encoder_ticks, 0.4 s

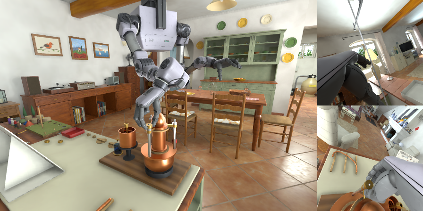R joints 35 -5 52 -41 -90 95, 587 -329 261, 1 1 -100, -1 -100 -1, 20, tips 12 29 124, 22 64 125, 5 64 125, -12 41 58, -27 38 53. L joints -20 6 135 11 -35 12, 457 249 426, 66 -26 -71, -75 -13 -65, 96, tips 15 12 123, 26 -105 124, 5 -106 125, -16 -106 122, -40 -102 103. Torso joints 706. Base. Camera 1072 -550 467, -85 46 -25, 48 88 -1
2443,1992,2645,1586,1029,3127,20,12,29,124,22,64,125,5,64,125,-12,41,58,-27,38,53,1820,2114,3581,2176,1655,2181,96,15,12,123,26,-105,124,5,-106,125,-16,-106,122,-40,-102,103,706,0,0,2048

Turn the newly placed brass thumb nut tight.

2556,1997,2449,1633,947,3376,23,11,27,124,22,66,126,5,64,124,-11,40,59,-27,38,54,1820,2116,3581,2177,1654,2182,96,15,12,123,26,-105,124,5,-106,125,-16,-106,122,-40,-102,103,706,0,0,2048
